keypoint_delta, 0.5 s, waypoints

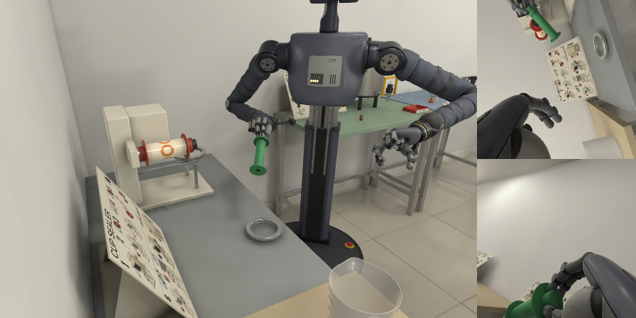R 73 391 1072, -16 43 -89, -27 -89 -37, 15, tips 16 32 124, 24 63 124, 7 62 125, -10 43 56, -22 42 51. L 439 388 840, -31 35 -88, 95 12 -29, 58, tips 15 -10 124, 24 -83 125, 7 -83 125, -10 -40 66, -21 -39 59. Base. Camera 634, -1 40 92, 100 2 0

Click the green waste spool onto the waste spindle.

R465577682439375477452397508t500520493i499493498m499487494r500500500l500500500 L499500500505501498497500501t500500500i500500500m500500500r500500500l499500500 B500500500
